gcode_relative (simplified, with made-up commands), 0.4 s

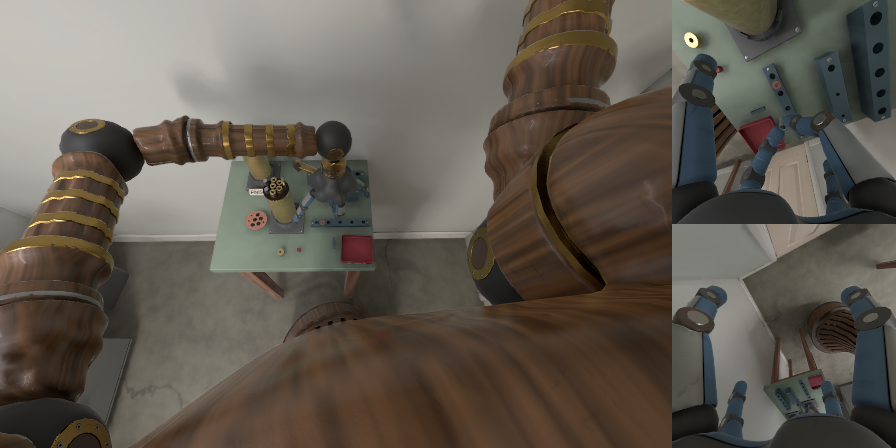R 108 -752 427, 0 0 -100, 0 100 0, 195, tips 0 -110 179, 109 0 179, 0 109 179, -109 0 179. L 459 -165 129, -1 1 -100, 100 -1 -1, 6, tips 0 13 178, 121 0 175, 0 -13 178, -115 0 177. Base. Camera 93 -28 829, 40 -16 -91, -37 -93 0

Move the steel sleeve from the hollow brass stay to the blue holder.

T1 G91 G1 X0.2 Y0.3 Z0.2
T2 G91 G1 X-0.9 Y-1.0 Z-70.7 A-0.1 B0.0 C0.2 S0.0
